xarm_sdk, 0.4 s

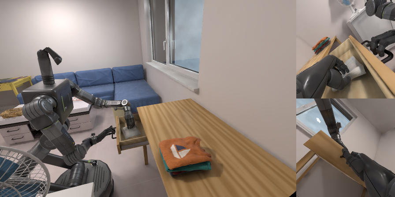R 361 43 645, 91 -1 -41, 41 1 91, 0, tips 64 96 80, 24 81 105, 4 84 111, -13 79 106, -32 101 104. L 492 52 690, 1 -30 -95, -3 95 -30, 13, tips 16 -34 123, 21 -60 126, 4 -63 126, -14 -63 123, -30 -64 111. Base. Camera 474 -955 1362, 19 90 -39, 97 -23 -7
right.set_servo_cartesian([360.6, 42.9, 644.9, 114.0, 0.5, 89.7])
right.set_gripper_position(0)
right.move_thumb(64.3, 95.6, 79.9)
right.move_index(23.6, 81.2, 105.1)
right.move_middle(4.4, 84.3, 111.3)
right.move_ring(-13.2, 78.5, 106.1)
right.move_little(-31.5, 100.7, 104.2)
left.set_servo_cartesian([492.1, 51.7, 689.7, -162.5, 0.1, -178.1])
left.set_gripper_position(113)
left.move_thumb(15.8, -33.9, 123.4)
left.move_index(20.9, -60.0, 126.0)
left.move_middle(3.6, -63.5, 126.4)
left.move_ring(-13.6, -62.5, 123.4)
left.move_little(-30.0, -63.6, 111.0)
base.move(0.0, 0.0, 0.0)

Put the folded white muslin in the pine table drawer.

right.set_servo_cartesian([361.0, 42.7, 642.9, 114.1, 0.3, 89.8])
right.move_thumb(64.2, 95.7, 79.4)
right.move_index(23.6, 80.1, 105.1)
right.move_middle(4.3, 84.1, 111.3)
right.move_ring(-13.2, 79.6, 106.1)
right.move_little(-30.9, 96.0, 106.7)
left.set_servo_cartesian([492.4, 57.8, 690.1, -163.2, 0.0, -178.1])
left.set_gripper_position(417)
left.move_thumb(14.8, -15.4, 124.2)
left.move_index(20.9, -77.7, 125.0)
left.move_middle(3.9, -78.1, 125.1)
left.move_ring(-12.4, -77.6, 121.2)
left.move_little(-27.9, -79.5, 109.4)
